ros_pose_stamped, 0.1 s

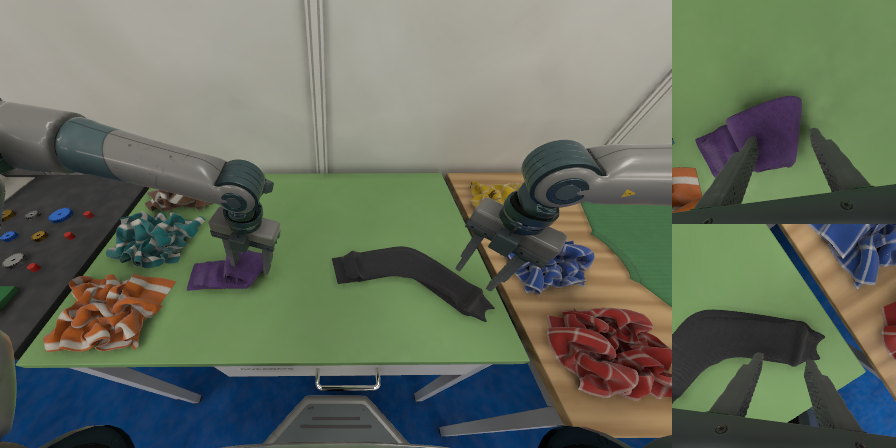R 406 -299 908, 0 0 -100, -70 -72 0, 56. L 468 209 848, 4 19 -98, -17 -97 -19, 70. Base. Head 0 48. Camera 134 -1 1370, 67 0 -75, 0 -100 0
right_pose: {position: {x: 0.4061, y: -0.2986, z: 0.9076}, orientation: {x: -0.926, y: 0.377, z: 0.001, w: 0.000}}
right_gripper: {position: 0.0561}
left_pose: {position: {x: 0.4682, y: 0.2093, z: 0.8479}, orientation: {x: -0.992, y: 0.087, z: -0.012, w: 0.096}}
left_gripper: {position: 0.0695}
base: {forward: 0.0000, left: 0.0000, turn_left: 0.000}
head: {pan: 0.001, tilt: 0.838}

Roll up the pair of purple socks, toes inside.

right_pose: {position: {x: 0.4061, y: -0.2988, z: 0.9075}, orientation: {x: -0.926, y: 0.377, z: 0.001, w: 0.000}}
left_pose: {position: {x: 0.4676, y: 0.2088, z: 0.8383}, orientation: {x: -0.992, y: 0.083, z: -0.011, w: 0.096}}
